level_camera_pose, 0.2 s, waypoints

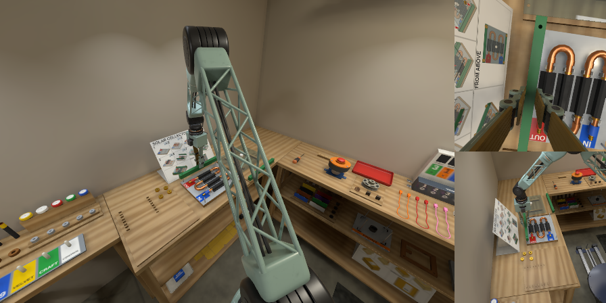R -193 655 879, 0 100 0, 70 0 -72, 21. Base. Camera 759, 0 53 85, 100 0 0
R452664470500600500570500428021 B500500500

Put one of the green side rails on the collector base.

R452664470500600500570500428000
